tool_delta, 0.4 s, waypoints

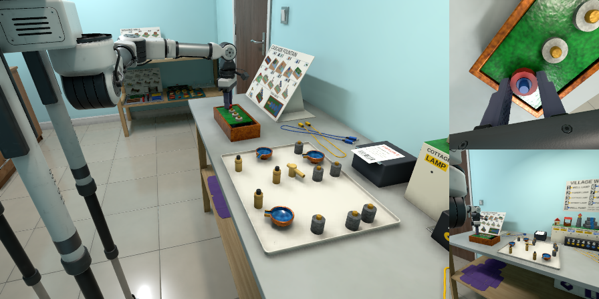R 2 391 1123, -1 100 0, -32 0 -95, 32. Base. Camera 1262, -2 48 88, 100 4 0

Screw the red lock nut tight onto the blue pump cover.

R501500502500500609488 B500500500
